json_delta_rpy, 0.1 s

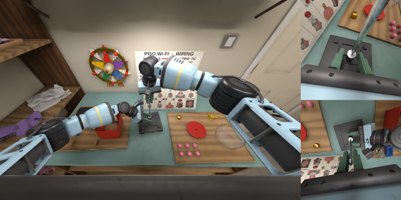R 526 5 227, 0 0 -100, -15 99 0, 13. L 526 3 57, 10 -76 -64, -99 -13 0, 38. Base. Head 0 44. Camera 119 0 628, 72 0 -70, 0 -100 0

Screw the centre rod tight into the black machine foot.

{"right": {"grip": 0.00}}
